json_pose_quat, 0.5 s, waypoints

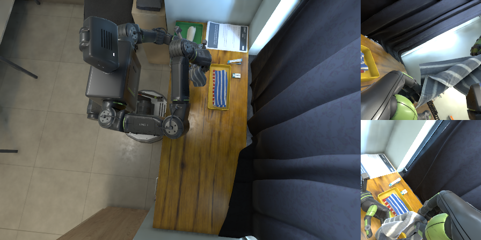R 426 81 1120, 0 -1 -100, 94 35 0, 0, tips 16 45 122, 21 58 126, 4 56 125, -13 51 122, -28 54 110. L 399 117 930, -64 -72 27, -75 67 -1, 25, tips 15 -27 124, 21 -66 125, 4 -67 125, -13 -67 122, -28 -69 109. Base. Camera 367 -360 1922, -2 20 -98, 100 8 0
{"right": {"position": [0.426, 0.081, 1.120], "rotation": [0.001, 0.571, 0.821, -0.003], "gripper": 0.000, "thumb": [0.016, 0.045, 0.122], "index": [0.021, 0.058, 0.126], "middle": [0.004, 0.056, 0.125], "ring": [-0.013, 0.051, 0.122], "little": [-0.028, 0.054, 0.110]}, "left": {"position": [0.399, 0.117, 0.930], "rotation": [0.727, 0.245, -0.551, 0.328], "gripper": 0.025, "thumb": [0.015, -0.027, 0.124], "index": [0.021, -0.066, 0.125], "middle": [0.004, -0.067, 0.125], "ring": [-0.013, -0.067, 0.122], "little": [-0.028, -0.069, 0.109]}, "base": [0.000, 0.000, 0.000]}

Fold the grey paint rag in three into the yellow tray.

{"right": {"thumb": [0.017, 0.057, 0.116], "index": [0.020, 0.045, 0.121], "middle": [0.005, 0.052, 0.123]}, "left": {"rotation": [0.724, 0.247, -0.555, 0.327], "gripper": 0.013, "thumb": [0.015, -0.033, 0.125], "index": [0.021, -0.059, 0.125], "middle": [0.004, -0.060, 0.125], "ring": [-0.013, -0.056, 0.122], "little": [-0.028, -0.059, 0.109]}}
